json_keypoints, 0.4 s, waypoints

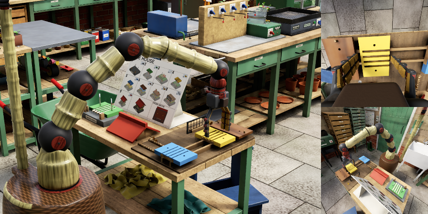R 695 -218 68, 0 0 -100, -100 -2 0, 106. Base. Camera -760 -1544 952, 60 71 -37, 76 -65 -1
{"arm": {"points": [695.2, -217.6, 187.8, 757.6, -216.3, 67.6, 631.9, -218.8, 68.1]}, "base": [0.0, 0.0, 0.000]}

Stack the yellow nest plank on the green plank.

{"arm": {"points": [693.3, -214.4, 167.8, 755.4, -213.0, 47.5, 629.8, -215.6, 48.1]}, "base": [0.7, -0.9, 0.000]}
